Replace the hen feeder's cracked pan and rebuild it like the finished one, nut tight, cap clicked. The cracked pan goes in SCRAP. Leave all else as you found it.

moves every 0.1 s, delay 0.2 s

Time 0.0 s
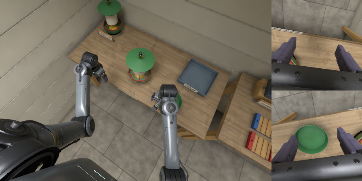C569 R538693298500600500416500555094e535646207 L437698348500600500416500555094e437650260

hold
L501499501501500500500
L506495507503500500500
L513488515507499501500
L523480524511499501500
L533474529515499499500
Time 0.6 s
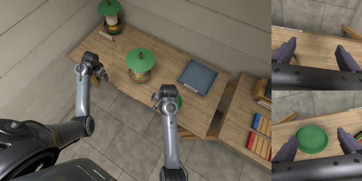C569 R538693297500600500416500555094e535646207 L439696350500600504416498555094e437650260

L544467531518500497500
L555463528519500496500
L565460522520502493500
L572461512520503490500e491497510
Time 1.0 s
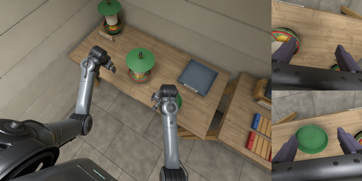C569 R538693298500600500416500555094e535646207 L456684363502596527415487552094e434650263

L576463500518505487500e490497510
L575468489514507486500e491497508
L571473479511507485500e492497506
L564479473507507486500e492498504
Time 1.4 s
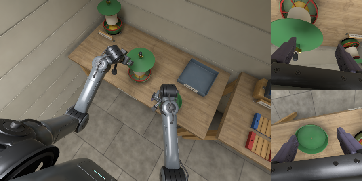C569 R538693298500600500416500555094e535646207 L487667365518584551416486552094e429648268

L552485470504508488500e493498503
L540490474503507490500e494499502
L526494480501505493500e496500501
L514497488500503496500e499500500
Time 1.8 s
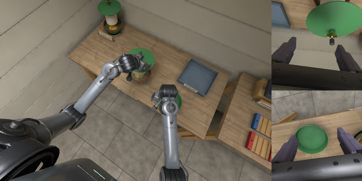C569 R538693298500600500416500555094e535646207 L513659354539573556420496560094e426647271

Le500500499
hold
hold
hold
R501500502501499499500
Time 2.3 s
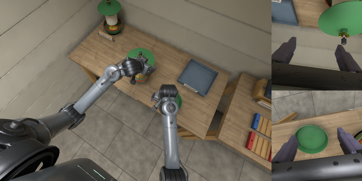C569 R538693298500600500416500555094e535646207 L518658349544571555422500563094e424647271

R506499507506497498500
R512496515513494495500
R515492522519490492500
R513486528524486491500
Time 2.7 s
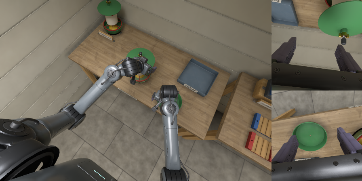C569 R539692300502600506414499552094e536646207 L518658349544571555422500563094e425647271

R508479530527483490500
R500475527527481491500
R492473521526480492500e525502479
R486475513522481494500e524501480
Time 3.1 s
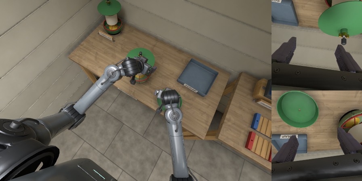C569 R544685312511590543405497530094e544648200 L518658349544571555422500563094e425647271

R486480507517485496500e518500485
R488487504511490498500e510500490
R494494502e504500496
hold
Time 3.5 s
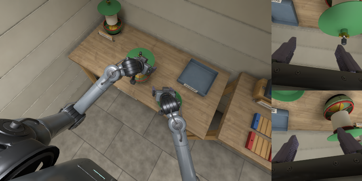C569 R539675317503572569400500505094e554648192 L518658349544571555422500563094e425647271

hold
hold
B502504500
B506515500
B512528500
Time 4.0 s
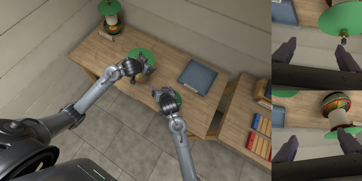C569 R538674317502571571400500503094e555648191 L518658349544571555422500563094e425647271

R497499503 B518540500
B521548500
B523553500
B524555500
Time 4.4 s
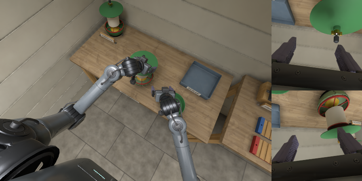C570 R538675317502571571400500503094e555648191 L518658349544571555422500563094e424647271

B523553500
B520547500
B516537500
B509526500
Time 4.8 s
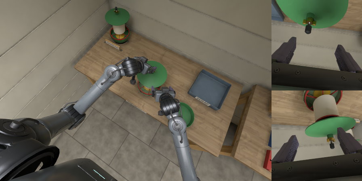C569 R538674317502571571400500503094e555648191 L518658350544571555422500563094e425647271

B502513500
hold
hold
hold
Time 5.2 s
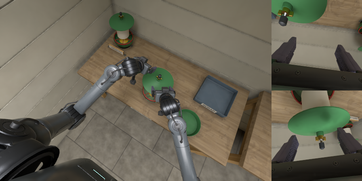C569 R538674318502571571400500503094e555648191 L518657350544571555422500563094e425647271

hold
hold
hold
hold
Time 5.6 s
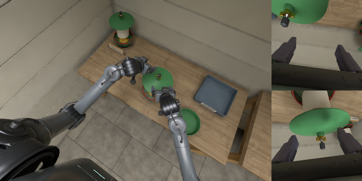C569 R538674317502571571400500503094e555648191 L518658349544571555422500563094e425647271

R500500501501499500460 L501500499500501500460
R503499507503493501460 L509500494500506500460
R506499513505486502460 L518500489500511500460
R507498516507483502500 L524500486500513500500
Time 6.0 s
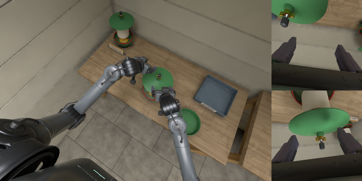C569 R538674317502570571400500502094e555648191 L518658349545571555423500563094e425647271

R506498516508483502500 L525500485500514500460
R506498515509483503500 L522500486500513500469
R506498515509484503500 L518500489500511500500
R506498515509484502500 L510500494500507500500
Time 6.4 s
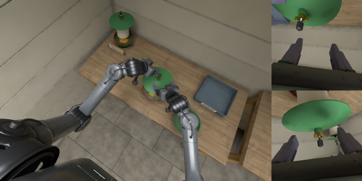C569 R540674324483563576402498479094e555647194 L527658343554571546436500577058e433648268

R506498514509486502460
R504498508506492501473 L500500500
hold
hold
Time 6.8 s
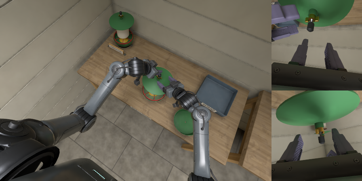C569 R543673330463551577410500457063e561643202 L532658340559571540444499583042e438648268

hold
hold
hold
hold
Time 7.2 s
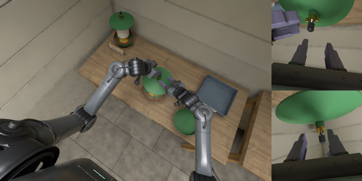C569 R543673331461550577411500455050e562643202 L532658340559571540444500583042e438648268

R500507494 L502509491
R501514489 L506518483
R500518485 L510522488
R500516486 L513520501
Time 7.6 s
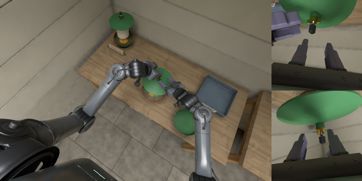C569 R543675329461550578411500455050e562643201 L533660338559571540444499583042e436648267

R501512492 L512516509500499499500
R501510496 L509513507
R500510498 L505507503
R500509500 L502502501
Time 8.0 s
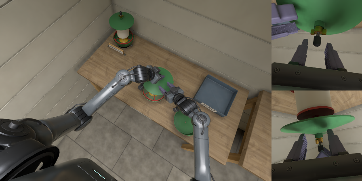C569 R544681324461550578411500455050e562645196 L538669338559571540444500583042e433648269

R499505500
L500500500
hold
R500503500
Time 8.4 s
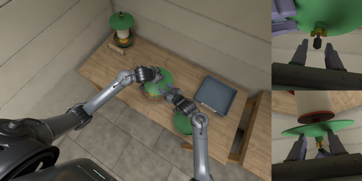C569 R544683324461549578411500455050e561645196 L539670338559570540444500583042e433648270

hold
L500500500500500500460
R499503499 L500500500500500500460
L500500500500500500460
hold
L499500499500500500465
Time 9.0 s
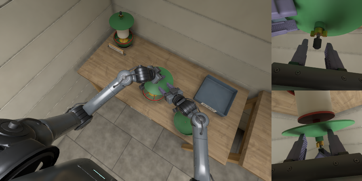C569 R544683324461549578411500455050e561645196 L539670339559570540444500583042e433648270

hold
L499500500
hold
hold
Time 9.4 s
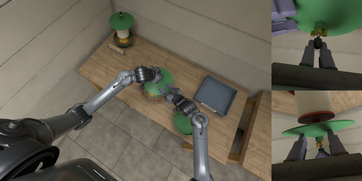C569 R544683324461549578411500455050e561645196 L539670338559570540444500583017e433648270

L499497500
L500494500
L500491501
L500488501
L500485501
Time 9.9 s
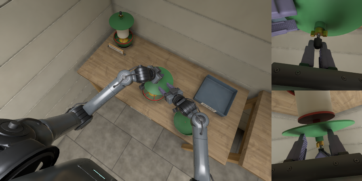C569 R544683324461549578411500455050e561645196 L539670338558571540444500583017e433648270

L501492500
L501494500
L500494501
hold
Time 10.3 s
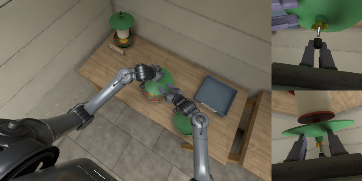C569 R544683324461549578411500455050e561645196 L539665339559570540444500583017e435647270

L500498500
hold
hold
hold
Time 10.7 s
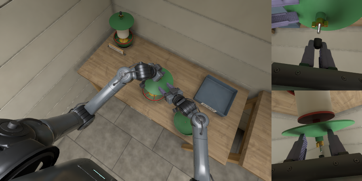C569 R544683324461549578411500455050e561645196 L539664339559570540444500583017e436647270

R499498500e500494502 L500495500e501495500
R499490500e500486502 L500487500e501487500
R500483500e500481501 L500482500e500481501
R500482500e500481501 L500482500e499481501
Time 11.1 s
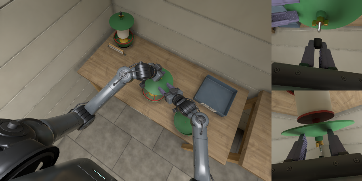C569 R543684324461550577411500455050e561646196 L539663339559570540444500583017e436648270

R500487500e500486501 L500488500e500486500
Le500494500
hold
hold
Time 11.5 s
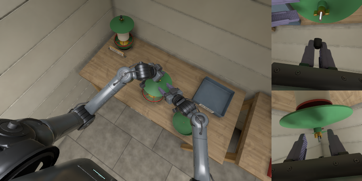C569 R543684324461550577411500455050e561645196 L540664339559571540444500583017e436648270

L500499500
hold
R502498496499500500500 L497501497
R507494487497500499500 L489507491500499500500
R512490476494499497500 L480514483500498500500
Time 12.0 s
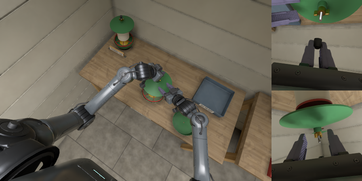C569 R543684324461550577411500455050e561645196 L539664339559570540444500583017e436647270

R517486466491499496500 L472521476500498500500
R522483461490500495500 L467524472500497500500
R522482459490500495500 L465525470500496500500
R520483462491500496500 L465528471500496501500
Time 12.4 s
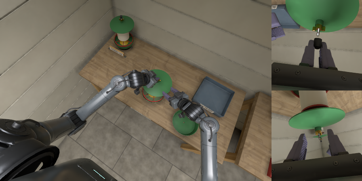C569 R550679312463559572411500455050e566645190 L530671331557571541441500581017e426649265

R516487470493500496500 L468533475500496500500
R511491480495500497500 L474539481500496500500
R505496490497499499500 L481545488500496500500
L487550494500496500500
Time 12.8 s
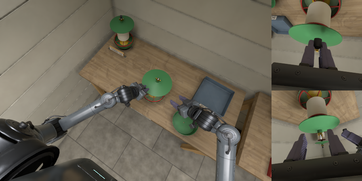C569 R557672297468570564411500455050e574642181 L515684319555571545437500577017e405647256

L492552499500496500500
L495553501500496500500
L496553502500497500500
L496552502500497500500
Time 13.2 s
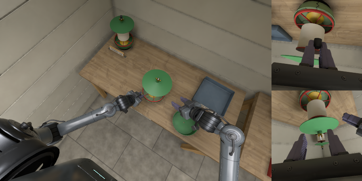C569 R558672296468571563411500454050e576641181 L510709317552571548431500573017e403648250

L496552502500496500500
L496551501500496500500
L497549501500497501500
L497544501500498501500
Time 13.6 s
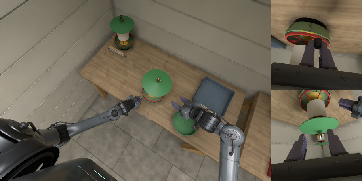C569 R558672296468571563411500454050e576641181 L508730318550571551428501570017e410650249

L499536501
L499528500
L499519499
L499511499
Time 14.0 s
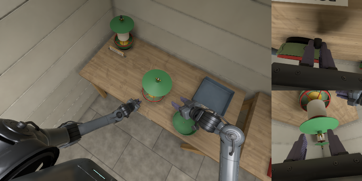C569 R558672296468571563411500454050e576641181 L507747318548571552427500568017e421652251

L499505500
hold
hold
hold
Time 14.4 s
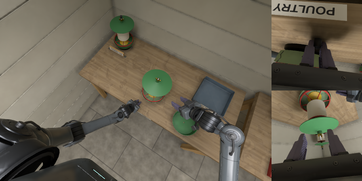C569 R558672296468571563411500454050e576641181 L507752318548571552427500568017e426652252

L500500500500500500535
hold
hold
hold
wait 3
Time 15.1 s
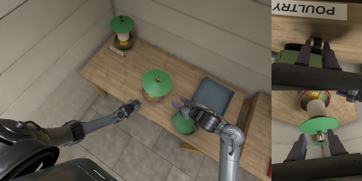C569 R558672296468571563411500454050e576641181 L507752318548571552427500568036e426652252

hold
hold
Le504501493
Le508502486
Le510502484
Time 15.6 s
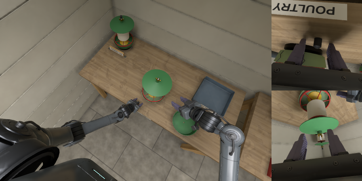C569 R558672296468571563411500454050e576641181 L507752319548571552427500568052e426652252

Le511502484
L500500500e512501484
Le513501485
Le514500485
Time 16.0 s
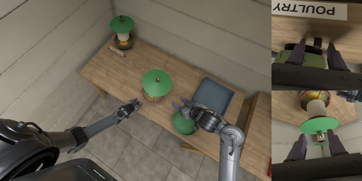C569 R558672296468571563411500454050e576641181 L507752319548571552427500568052e430653246

L495493495
L490482489
R499500500 L487471486500502503500e478497470
L492461489500505507500
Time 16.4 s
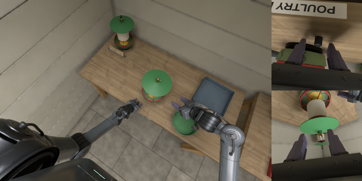C569 R558672296468571563411500454050e576641181 L506749317548571552427500568052e433653238

L501454495499508510500
L507451501498510513500
L509450503498512514500
L510450503498513514500
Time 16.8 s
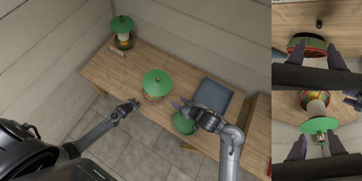C569 R558672296468571563411500454050e576641181 L504732313544577547434492574052e424651228

L509450504497513514500
L510450504497513514500
L510449503497514513500
L509449503496514513500
